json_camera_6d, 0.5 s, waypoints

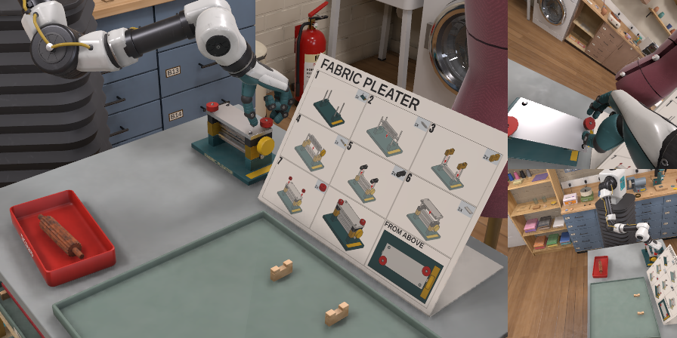R 22 -102 1450, 0 86 51, 90 -23 38, 32, tips 15 23 124, 24 70 125, 7 71 125, -10 40 65, -22 39 59. Base. Camera 786, 0 -85 -52
{"arm": {"position": [0.022, -0.102, 1.450], "rotation": [-0.441, -0.458, 0.772, 0.898, -0.225, 0.379], "gripper": 0.032, "thumb": [0.015, 0.023, 0.124], "index": [0.024, 0.070, 0.125], "middle": [0.007, 0.071, 0.125], "ring": [-0.010, 0.040, 0.065], "little": [-0.022, 0.039, 0.059]}, "base": [0.000, 0.000, 0.000]}

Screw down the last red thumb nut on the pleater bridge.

{"arm": {"position": [0.025, -0.102, 1.449], "rotation": [-0.927, -0.192, 0.322, 0.375, -0.485, 0.790], "gripper": 0.033, "thumb": [0.015, 0.024, 0.124], "index": [0.024, 0.071, 0.125], "middle": [0.006, 0.071, 0.125], "ring": [-0.010, 0.040, 0.066], "little": [-0.021, 0.039, 0.060]}, "base": [0.000, 0.000, 0.000]}
